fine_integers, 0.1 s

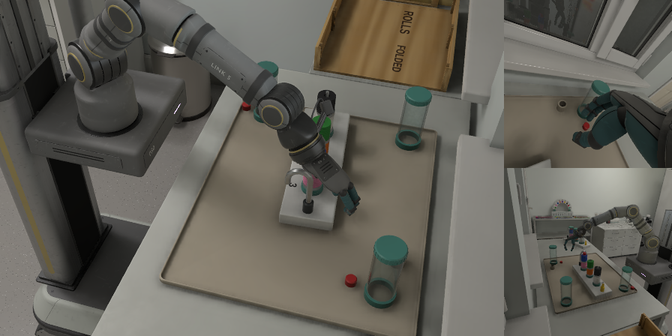R 625 -180 147, 20 25 -95, 74 -67 -2, 29, tips 12 19 105, 20 60 105, 5 60 105. Base. Camera 680 -951 969, -20 68 -70, 96 28 0
62529,-17992,14743,-27038,-11952,-4395,2876,1234,1862,10460,1999,5955,10545,517,6040,10549,0,0,0

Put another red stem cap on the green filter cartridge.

64975,-22527,9684,-29263,-8335,-3778,2929,1222,1814,10466,2000,5992,10594,515,6064,10556,0,-12,0
